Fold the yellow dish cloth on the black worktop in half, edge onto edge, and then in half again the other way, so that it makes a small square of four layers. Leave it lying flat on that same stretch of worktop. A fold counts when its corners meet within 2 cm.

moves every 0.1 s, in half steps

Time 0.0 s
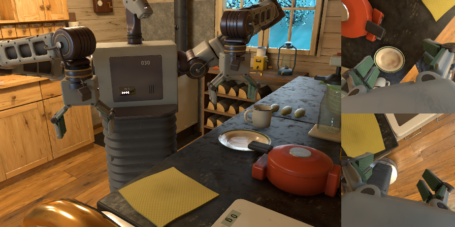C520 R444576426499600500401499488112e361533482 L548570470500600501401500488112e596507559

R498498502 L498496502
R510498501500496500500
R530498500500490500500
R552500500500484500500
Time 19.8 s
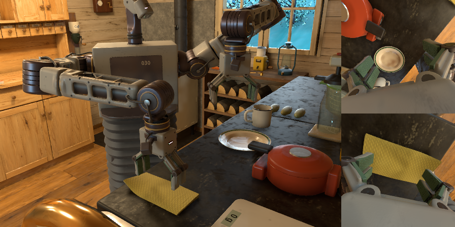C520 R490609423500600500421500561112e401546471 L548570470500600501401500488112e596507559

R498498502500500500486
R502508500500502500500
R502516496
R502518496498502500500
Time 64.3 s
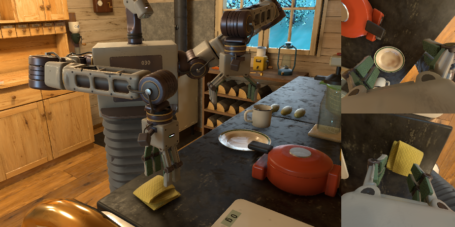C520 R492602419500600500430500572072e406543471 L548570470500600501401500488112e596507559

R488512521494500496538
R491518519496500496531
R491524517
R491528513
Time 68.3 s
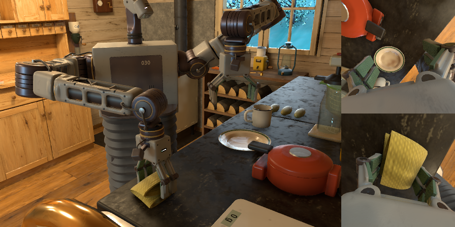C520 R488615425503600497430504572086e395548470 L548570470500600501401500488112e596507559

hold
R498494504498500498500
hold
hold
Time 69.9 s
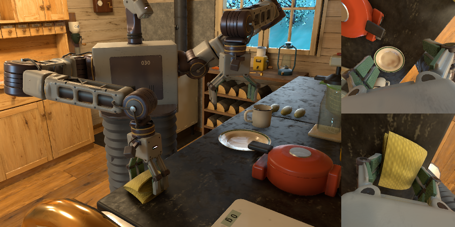C520 R481616431504600496427505568086e385547471 L548570470500600501401500488112e596507559

R462498531500492500500e461496507
R462498531500494500500e461504507
R464500530502494500500e465504508
R468498526502494500500
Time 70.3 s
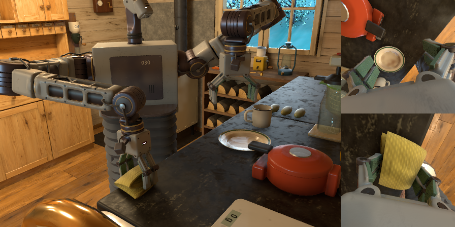C520 R474616437504600496424506564086e376546473 L548570470500600501401500488112e596507559

R475498520500494500500
R481498517500494500500
R489498511
hold
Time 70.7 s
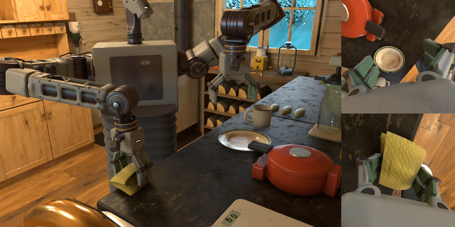C520 R469616440505600496421506561086e371546475 L548570470500600501401500488112e596507559

R498498502
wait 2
R500496498
R504498494500500500506
R508500495
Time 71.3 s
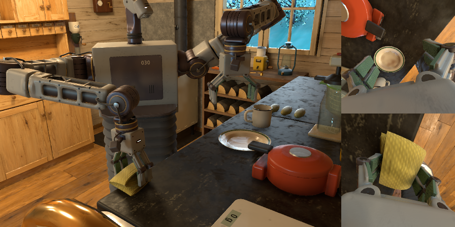C520 R470616440504600497421505561087e372546474 L548570470500600501401500488112e596507559

R508500497500500500513
R506500496
R504502494498500500512
R504506494
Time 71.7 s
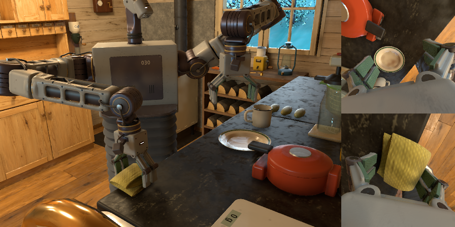C520 R472617438504600497421505561107e375547474 L548570470500600501401500488112e596507559

R506506496498500496500
R502498500491500487500
R496486502482500477500
R490480503478500470500
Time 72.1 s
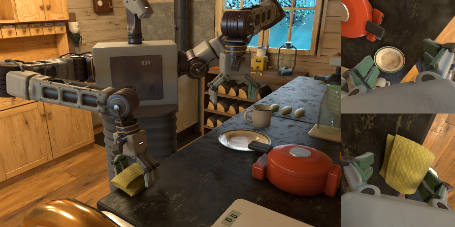C520 R473618437513599490422517560110e369548475 L548571470500600501401500488112e596507559

R488480505476500468496
R486480505476500470500e428510533
R482480505478500470487e429512537
R477482506478500470500e427516543
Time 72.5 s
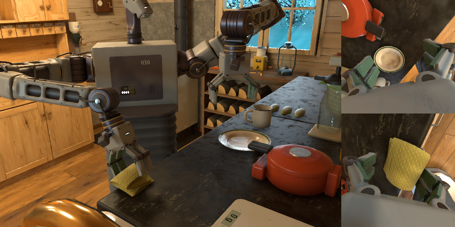C520 R470613438536589472429545554100e353550483 L548570470500600501401500488112e596507559

R475486508480500473500
R483490507487500483500
hold
hold
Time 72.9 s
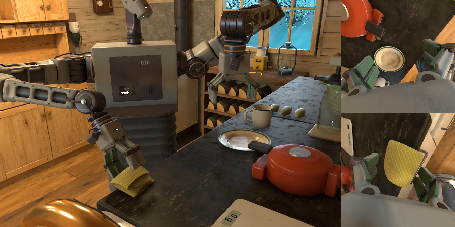C520 R466612439547581464436559549095e343553489 L548570470500600501401500488112e596507559

hold
hold
hold
R488498505491500487495
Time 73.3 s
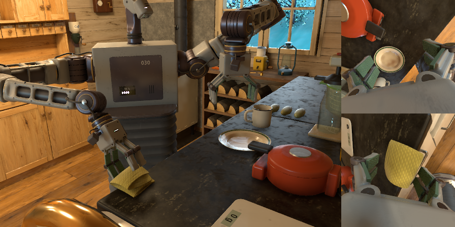C520 R466612439547581464436559549095e344553489 L548570470500600501401500488112e596507558

R477498508480500475487
R471500516476500470500
R473502520476500470489
R479504519480500471500
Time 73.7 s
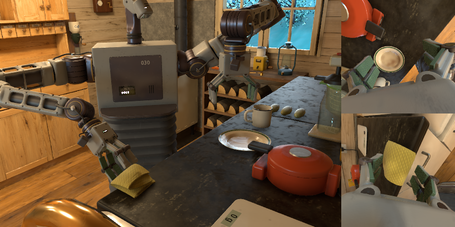C520 R461612442561563452450578538075e331560500 L548570470500600501401500488112e596507559

R483506515482500473500
R485506513482500477490
R487506509483500481500
R489506509487500483500
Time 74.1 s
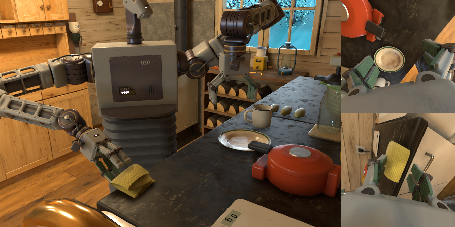C520 R458614444571544445465590527062e324569511 L548570470500600501401500488112e596507558

R491506509487500485490
R493504508489500487500
R496502504493500489500e497516512
R498502502495500492500
